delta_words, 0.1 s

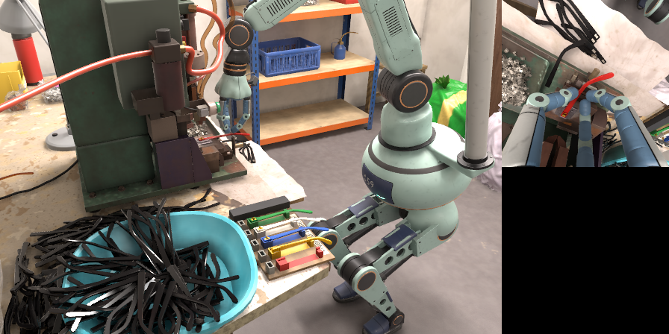R -69 490 1092, -12 99 -5, 39 0 -92, 11, tips 0 -21 147, 9 5 147, -9 4 147. Base. Camera 593, -1 49 87, 100 3 0

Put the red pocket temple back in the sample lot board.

R left 7 down 3 near 3 close 1t500500500i500500500m500500500 B500500500
